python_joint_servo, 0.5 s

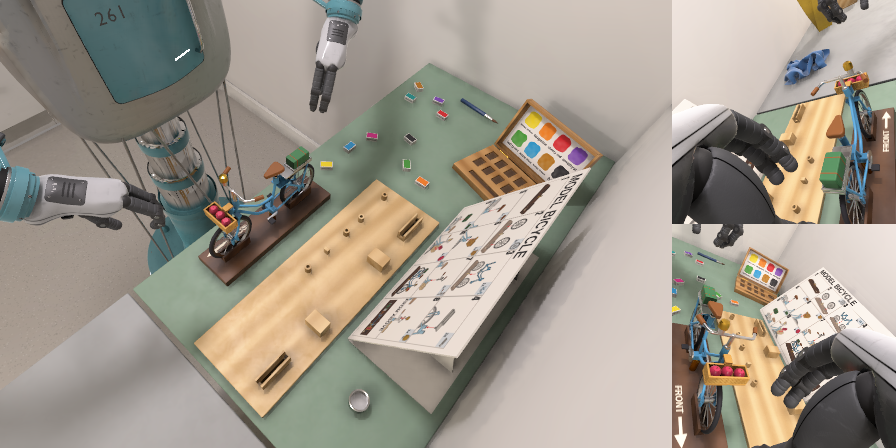R joints 60 80 -73 127 90 -35 -6, 371 -220 233, -2 23 -97, 67 73 16, 45, tips 15 17 125, 24 77 125, 6 77 125. L joints 51 72 -63 128 80 -41 2, 373 181 231, -3 -22 -97, -64 76 -15, 45, tips 15 -17 124, 24 -77 126, 6 -77 125. Torso joints 405. Base. Camera 797 -277 735, -34 43 -84, 74 67 5
right.servo_j([1.044, 1.399, -1.279, 2.217, 1.571, -0.606, -0.107])
right.gripper.move(0.045)
right.move_thumb(0.015, 0.017, 0.125)
right.move_index(0.024, 0.077, 0.125)
right.move_middle(0.006, 0.077, 0.125)
left.servo_j([0.894, 1.257, -1.091, 2.237, 1.398, -0.717, 0.044])
left.gripper.move(0.045)
left.move_thumb(0.015, -0.017, 0.124)
left.move_index(0.024, -0.077, 0.126)
left.move_middle(0.006, -0.077, 0.125)
torso.move(0.405)
base.move(0.000, 0.000, 0.000)

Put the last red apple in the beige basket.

right.servo_j([1.045, 1.398, -1.279, 2.217, 1.569, -0.608, -0.105])
right.move_thumb(0.016, 0.017, 0.125)
left.servo_j([0.866, 1.364, -1.070, 2.183, 1.640, -0.680, -0.227])
left.move_middle(0.006, -0.076, 0.125)
